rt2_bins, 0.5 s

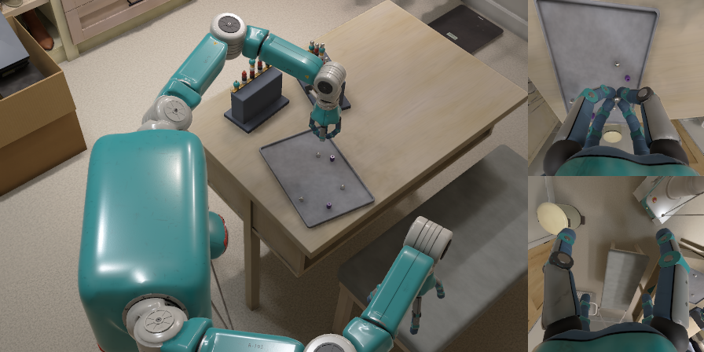R 528 -178 302, 0 0 -100, 0 100 0, 126, tips 0 -73 123, 72 0 123, 0 72 123, -72 0 123. L 457 435 121, 0 -1 -100, 32 95 0, 8, tips 0 11 123, 10 0 123, 0 -11 123, -11 0 123. Base. Camera 173 -791 1514, 6 61 -79, 100 -8 1

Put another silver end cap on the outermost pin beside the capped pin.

0 128 128 128 128 128 128 0 128 128 128 128 128 128 128 128 128 128 128 128 92 205 167 128 127 145 255 128 128 128 128 128 128 128 128 128 128 128 128 128 128 128
